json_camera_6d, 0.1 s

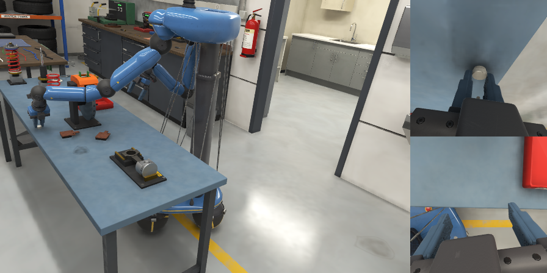R -443 -267 1943, -49 85 20, -74 -52 42, 94. L -902 -67 1665, -37 67 65, -74 21 -64, 22. Base. Camera 753, 10 -90 -42
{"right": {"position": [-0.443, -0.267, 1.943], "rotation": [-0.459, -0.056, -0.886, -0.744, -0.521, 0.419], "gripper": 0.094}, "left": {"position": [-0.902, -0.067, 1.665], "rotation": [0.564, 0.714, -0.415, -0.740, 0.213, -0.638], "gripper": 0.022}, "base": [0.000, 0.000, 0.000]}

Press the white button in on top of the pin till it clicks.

{"right": {"position": [-0.443, -0.267, 1.943], "rotation": [-0.459, -0.056, -0.886, -0.744, -0.521, 0.419], "gripper": 0.094}, "left": {"position": [-0.879, -0.084, 1.643], "rotation": [0.494, 0.715, -0.495, -0.794, 0.139, -0.591], "gripper": 0.000}, "base": [0.000, 0.000, 0.000]}
